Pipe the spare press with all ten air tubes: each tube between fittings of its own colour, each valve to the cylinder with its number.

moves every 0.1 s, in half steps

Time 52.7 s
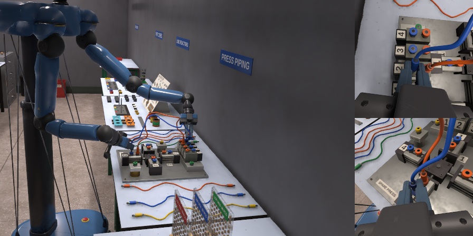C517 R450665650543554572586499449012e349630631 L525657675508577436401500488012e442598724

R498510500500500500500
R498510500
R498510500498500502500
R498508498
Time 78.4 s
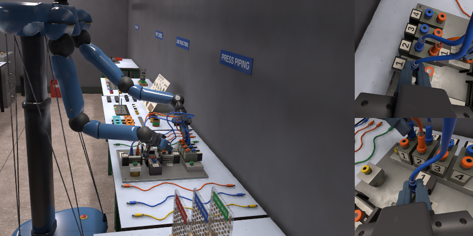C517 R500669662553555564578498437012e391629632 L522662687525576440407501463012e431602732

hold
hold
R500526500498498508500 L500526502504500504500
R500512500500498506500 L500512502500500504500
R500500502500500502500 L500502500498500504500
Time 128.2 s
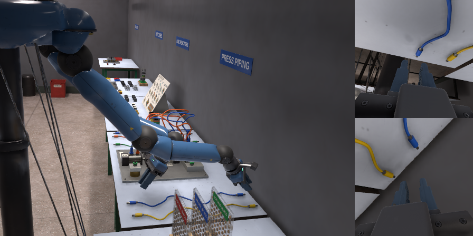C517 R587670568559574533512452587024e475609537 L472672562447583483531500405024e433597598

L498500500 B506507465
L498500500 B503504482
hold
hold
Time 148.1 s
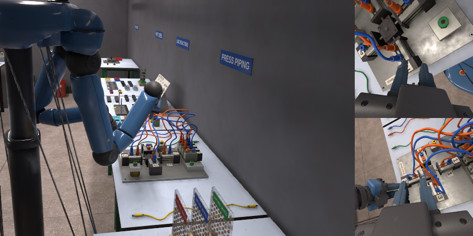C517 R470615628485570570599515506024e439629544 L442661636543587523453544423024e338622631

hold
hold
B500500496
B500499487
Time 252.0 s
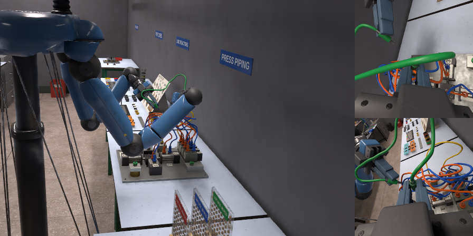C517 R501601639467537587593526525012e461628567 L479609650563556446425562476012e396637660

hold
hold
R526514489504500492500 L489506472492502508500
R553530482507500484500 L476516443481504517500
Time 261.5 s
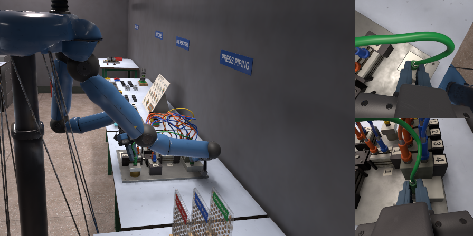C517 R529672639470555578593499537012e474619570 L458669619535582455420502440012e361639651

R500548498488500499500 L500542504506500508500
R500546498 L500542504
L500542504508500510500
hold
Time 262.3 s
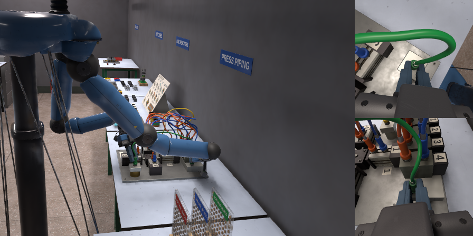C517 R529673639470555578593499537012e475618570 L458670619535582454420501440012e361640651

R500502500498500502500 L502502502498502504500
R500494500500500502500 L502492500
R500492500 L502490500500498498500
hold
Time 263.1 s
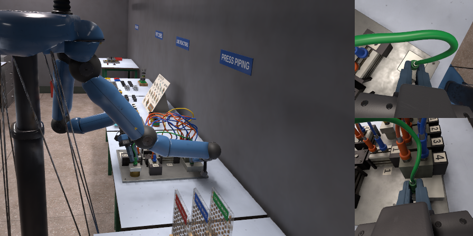C517 R529673639469555577593501537012e473620570 L458670619533582454420499441012e361640651

hold
hold
R498498500500500500500
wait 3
R498498500500500500512 L498498500500500500512
hold
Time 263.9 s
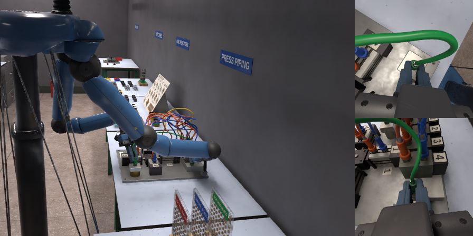C517 R529673639469556577593501537013e473620570 L458670619533582454420499441012e361640651

hold
hold
hold
R507490486504500500500 L496484508498500498500
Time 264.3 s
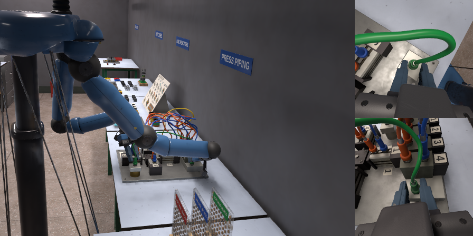C517 R528672639469555577593500537024e473620570 L458669619534582454420499441024e361639651

R516472463 L487458521
R525452441502500500500 L479444531500500498500
R529440427 L472442535
R531432421 L468442537
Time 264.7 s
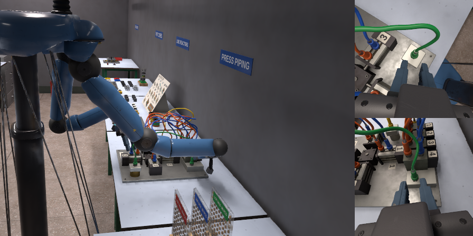C517 R534661625469554578593500537024e474620564 L453657626535581453420500441024e359639650

R531432421 L470446537
R525450441500500502500 L472470511492504506500
R511480472502502504500 L469506471479510515500
R500504498502504504500 L457526438473516521500
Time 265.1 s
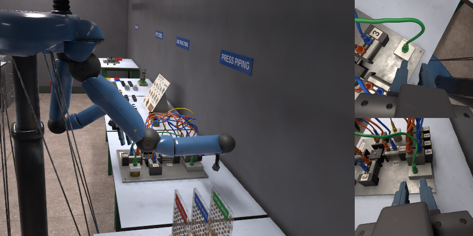C517 R538653615469553579593501535024e477619559 L446653625526578444417489445024e358639648

R495516512502504504500 L437524419471518521500
R493516514502504504500 L435516423473516517500
R494514510 L448510442477512513500
R496510506 L467506465486508507500
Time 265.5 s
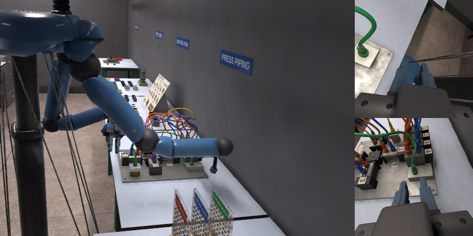C517 R537656617470552580594503533024e476619560 L433657610510569429414470458024e351638649

L489504485494504504500
hold
hold
L500498500
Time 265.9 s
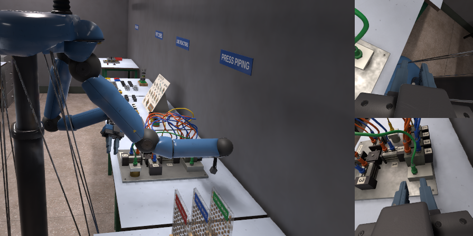C517 R537656617470552580594503533024e476619560 L433657609509568427414468459024e350637650

L498498500
hold
hold
hold
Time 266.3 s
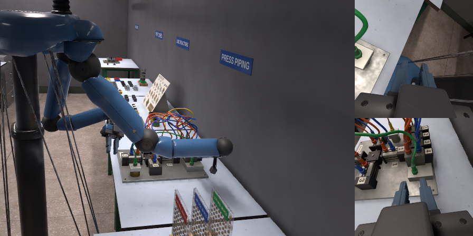C517 R537656617470552580594503533024e476619560 L433657609509568427414468459024e350637650

hold
hold
hold
hold
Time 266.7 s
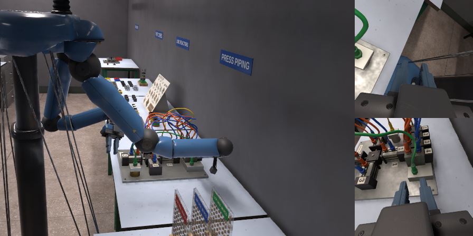C517 R537656617470552580594503533024e476619560 L433657609509568427414468459024e350637650

hold
hold
hold
hold
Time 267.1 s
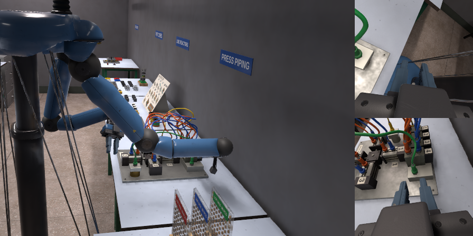C517 R537656617470552580594503533024e476619560 L433657609509568427414468459024e350637650

done
